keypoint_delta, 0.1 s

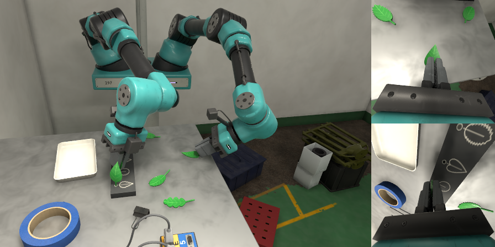R -153 453 563, -30 95 -11, 71 30 63, 5. L 72 481 667, -80 59 4, 5 0 100, 3. Camera 504, 3 51 86, 100 -5 0

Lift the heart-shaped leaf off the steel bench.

R500500500488495489512505511 L500500500500500495500500504
